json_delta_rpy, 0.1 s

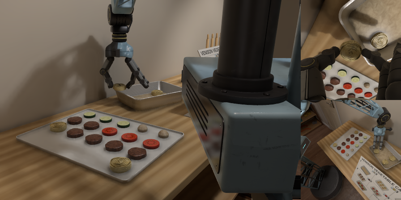R 803 410 104, 0 1 -100, -2 -100 -1, 52, tips 0 -39 176, 30 112 168, 0 36 178, -30 112 168. Camera -340 304 398, 95 -2 -31, -2 -100 2

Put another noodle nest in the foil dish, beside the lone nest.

{"arm": {"position": {"x": 18.1, "y": -12.7, "z": 0.1}, "rotation": {"roll": 0.1, "pitch": -0.4, "yaw": -0.7}, "grip": 0.24}}
